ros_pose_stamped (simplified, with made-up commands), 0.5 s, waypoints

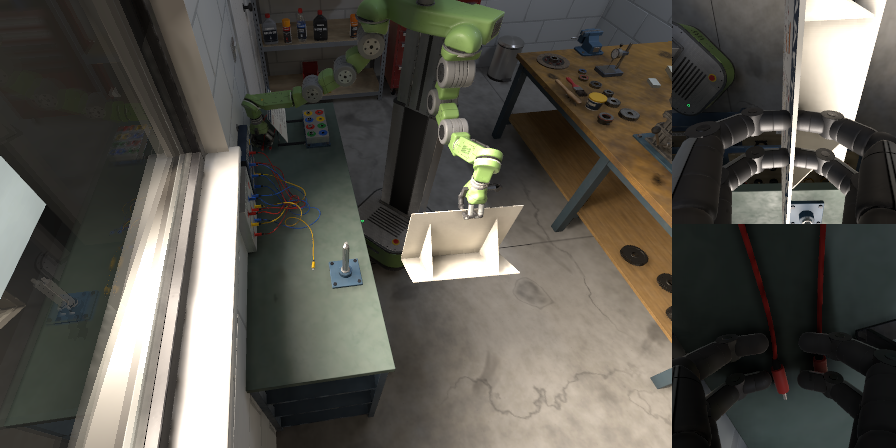R 428 -598 5, -6 8 -100, -57 82 10, 23, tips 18 -19 131, 18 20 131, -18 19 130, -18 -19 131. L 365 491 212, 0 1 -100, 70 72 1, 0, tips 18 13 129, 18 -2 128, -18 -2 129, -18 13 129. Base. Camera 1354 697 1250, -48 -41 -78, -65 76 -1
right_pose: {position: {x: 0.4276, y: -0.5975, z: 0.0051}, orientation: {x: 0.300, y: -0.953, z: -0.046, w: 0.016}}
right_gripper: {position: 0.0230}
right_thumb: {thumb_x: 0.0183, thumb_y: -0.0194, thumb_z: 0.1308}
right_index: {index_x: 0.0184, index_y: 0.0196, index_z: 0.1307}
right_middle: {middle_x: -0.0184, middle_y: 0.0191, middle_z: 0.1304}
right_ring: {ring_x: -0.0184, ring_y: -0.0194, ring_z: 0.1308}
left_pose: {position: {x: 0.3653, y: 0.4914, z: 0.2117}, orientation: {x: 0.377, y: 0.926, z: 0.004, w: 0.000}}
left_gripper: {position: 0.0000}
left_thumb: {thumb_x: 0.0184, thumb_y: 0.0127, thumb_z: 0.1292}
left_index: {index_x: 0.0184, index_y: -0.0016, index_z: 0.1284}
left_middle: {middle_x: -0.0184, middle_y: -0.0018, middle_z: 0.1285}
left_ring: {ring_x: -0.0184, ring_y: 0.0129, ring_z: 0.1294}
base: {forward: 0.0000, left: 0.0000, turn_left: 0.000}

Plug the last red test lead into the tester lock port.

right_pose: {position: {x: 0.4273, y: -0.5973, z: -0.0038}, orientation: {x: 0.300, y: -0.953, z: -0.045, w: 0.013}}
right_gripper: {position: 0.0232}
right_thumb: {thumb_x: 0.0183, thumb_y: -0.0193, thumb_z: 0.1308}
right_index: {index_x: 0.0184, index_y: 0.0200, index_z: 0.1306}
right_middle: {middle_x: -0.0184, middle_y: 0.0190, middle_z: 0.1304}
right_ring: {ring_x: -0.0184, ring_y: -0.0191, ring_z: 0.1307}
left_pose: {position: {x: 0.3653, y: 0.4918, z: 0.2125}, orientation: {x: 0.378, y: 0.926, z: 0.002, w: 0.002}}
left_thumb: {thumb_x: 0.0184, thumb_y: 0.0026, thumb_z: 0.1231}
left_index: {index_x: 0.0184, index_y: 0.0144, index_z: 0.1146}
left_middle: {middle_x: -0.0184, middle_y: 0.0153, middle_z: 0.1135}
left_ring: {ring_x: -0.0184, ring_y: -0.0051, ring_z: 0.1165}
base: {forward: 0.0001, left: 0.0002, turn_left: 0.000}
